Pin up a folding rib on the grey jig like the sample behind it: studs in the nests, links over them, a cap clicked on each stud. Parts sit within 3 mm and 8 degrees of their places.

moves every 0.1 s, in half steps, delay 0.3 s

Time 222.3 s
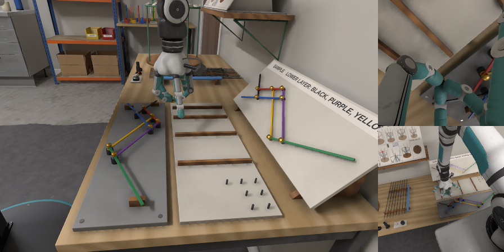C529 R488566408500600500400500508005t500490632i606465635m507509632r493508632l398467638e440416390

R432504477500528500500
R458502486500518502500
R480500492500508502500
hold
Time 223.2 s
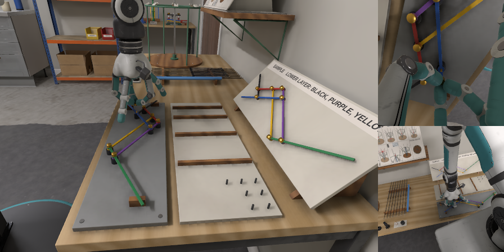C529 R463566400500600500409500542005t500490632i606465635m507509632r493508632l398467638e434407388

R500516498
R500512498
R498508498
R500508498
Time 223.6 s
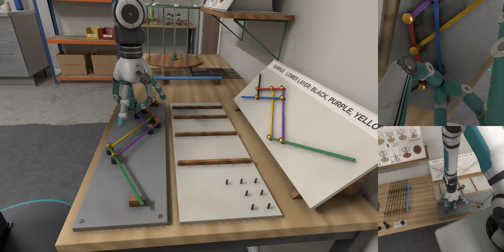C529 R463570400500600500409500541005t500490632i606465635m507509632r493508632l398467638e436410389

R500510498
R498514498
R498518498
R498516498
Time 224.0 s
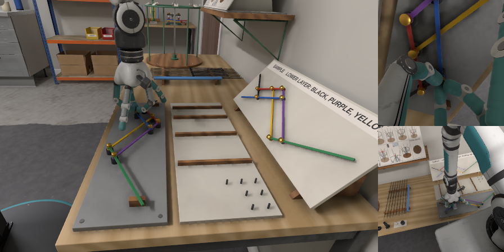C529 R463572400500600500409500541005t500490632i606465635m507509632r493508632l398467638e437412389

hold
hold
hold
hold
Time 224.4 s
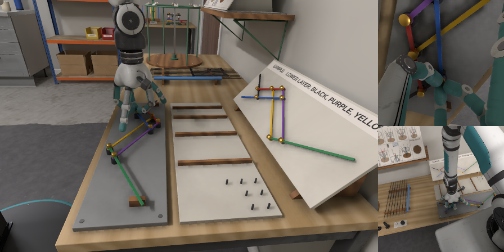C529 R463573400500600500409500541006t500490631i606465635m507509631r493509631l398467638e437412390

R498504498
R498496498t500501500m499499500r501499500
R498496498
R498496498t500500499m500500499r500500499
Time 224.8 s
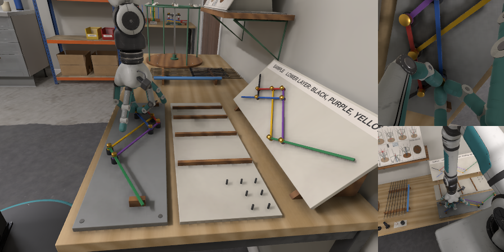C529 R463573400500600500409500541006t500490631i606465635m507509631r493509631l398467638e437412390

Rt500499499m501501499r499501499
Rt500498499
Rt500498500m501502500r499502500
R498496498t500498500
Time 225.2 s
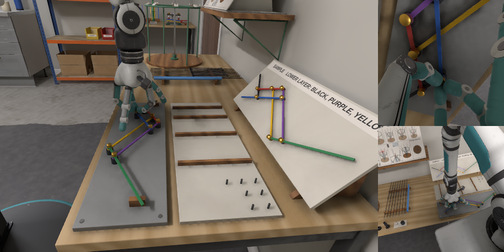C529 R463572400500600500409500541006t500490632i606465635m507509632r493509632l398467638e437412389

R498488498
R500474498t500498500m501501500r499501500
R500450498t500494500i501500499m503504500r497504500l497499498
R500426498t500491501i504499497m505507501r495507501l493498495
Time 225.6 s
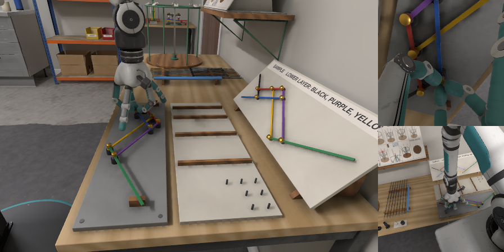C529 R463572400500600500409500541010t500487631i606465635m508510631r492510631l398467638e437411389

R498406498t500489501i504499496m506510501r494510501l492498494
R498398498t500489501i504499497m507510501r493511501l493498494
R498408498t500492501i506498494m505508501l495499496
R500424498l497499497
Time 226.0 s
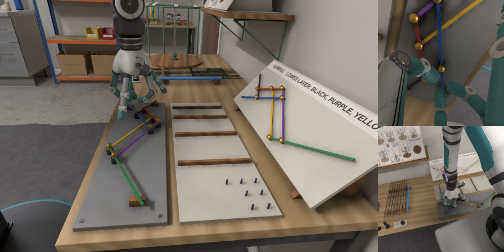C529 R463562400500600500409500541020t500481631i606466635m511514631r489514631l395466636e431403387

R500450498i504499496
R500470498
hold
R498496498l499500500
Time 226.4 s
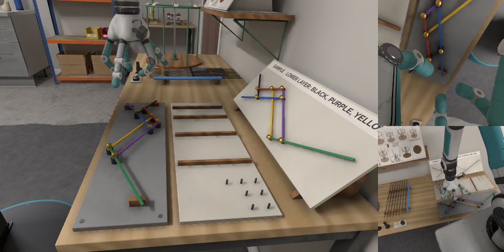C529 R463542400500600500409500541043t500470633i611464631m517524633r483524632l388464630e418390382

R498498498
hold
hold
hold
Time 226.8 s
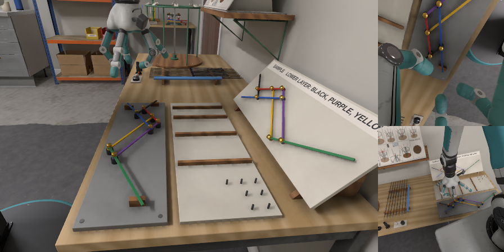C529 R463539400500600500409500541045t500470633i613464629m518525633r482525632l387463629e416388381

hold
hold
hold
hold
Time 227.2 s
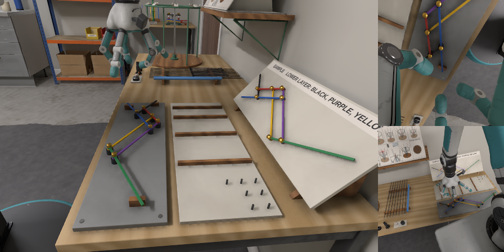C529 R463538400500600500409500541045t500470633i613464629m518525633r482525632l387464629e415388381

hold
hold
hold
hold
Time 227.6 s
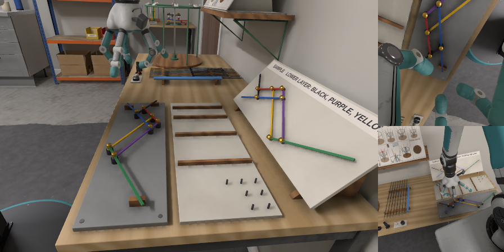C529 R463538400500600500409500541045t500470633i613464629m518525633r482525632l387464629e415388381

done
